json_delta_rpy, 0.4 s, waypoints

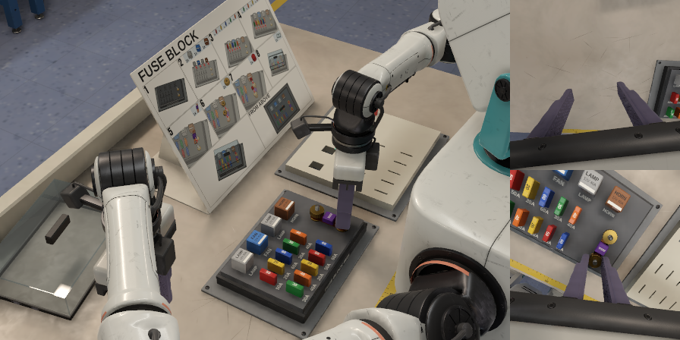R 339 -84 46, 0 0 -100, 49 -87 0, 23. L 391 334 146, 0 -1 -100, 32 -95 0, 80. Base. Camera -100 726 953, 46 -59 -66, -79 -62 0

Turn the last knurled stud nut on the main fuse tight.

{"right": {"position": {"x": 0.8, "y": 0.6, "z": 0.0}, "rotation": {"roll": 0.0, "pitch": 0.0, "yaw": -51.8}, "grip": 0.00}, "left": {"position": {"x": 0.1, "y": 0.2, "z": 0.2}}}
